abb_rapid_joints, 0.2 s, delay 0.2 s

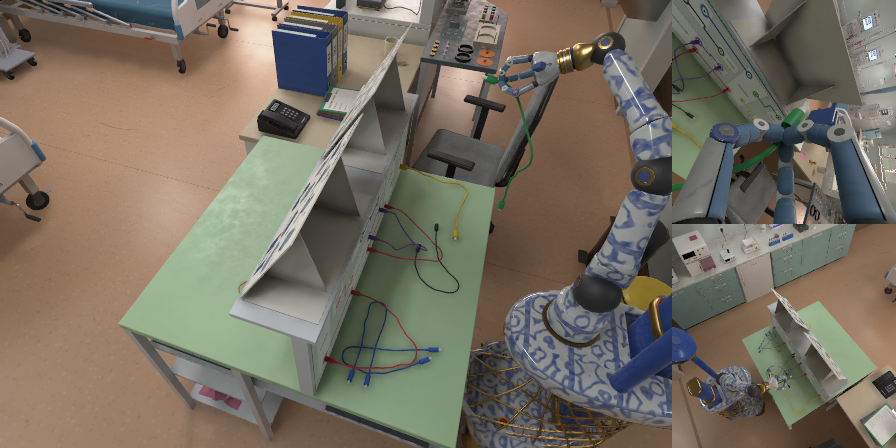R joints -78 -15 -126 57 31 74 10, 437 -356 573, 85 -3 -52, 23 -87 43, 0, tips 0 -8 134, 4 3 132, -8 7 134. Torso joints 465. Base. Camera 526 790 1185, 21 -62 -75, -95 -32 0
MoveAbsJ [-77.7,-15.2,-125.9,57.1,31.4,74.3,10.3], vmax, fine, tool0;
g_MoveTo 0.0;
Set_thumb [0.0,-8.0,134.1];
Set_index [4.4,3.3,131.7];
Set_middle [-7.6,7.2,133.9];
Set_torso [465.0];
Set_base [0.0,0.0,0.0];

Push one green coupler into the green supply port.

MoveAbsJ [-77.8,-15.3,-126.0,57.1,31.3,74.4,10.3], vmax, fine, tool0;
g_MoveTo 0.2;
Set_thumb [0.0,-1.9,130.1];
Set_index [1.4,0.3,128.8];
Set_middle [-1.6,1.1,128.9];
